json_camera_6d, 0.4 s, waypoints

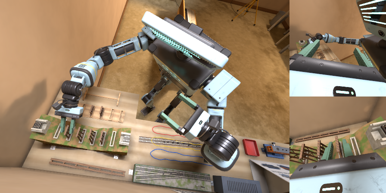R -380 165 668, -18 98 10, -98 -18 -8, 30. L 107 36 510, -74 -61 28, 66 -56 50, 110. Base. Camera 837, 15 -47 -87
{"right": {"position": [-0.380, 0.165, 0.668], "rotation": [0.060, 0.110, -0.992, -0.981, -0.176, -0.079], "gripper": 0.030}, "left": {"position": [0.107, 0.036, 0.510], "rotation": [0.153, -0.556, -0.817, 0.657, -0.561, 0.504], "gripper": 0.110}, "base": [0.000, 0.000, 0.000]}

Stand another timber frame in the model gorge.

{"right": {"position": [-0.347, 0.102, 0.682], "rotation": [0.060, 0.110, -0.992, -0.981, -0.175, -0.078], "gripper": 0.030}, "left": {"position": [0.107, 0.035, 0.511], "rotation": [0.153, -0.556, -0.817, 0.657, -0.561, 0.505], "gripper": 0.110}, "base": [0.000, 0.000, 0.000]}
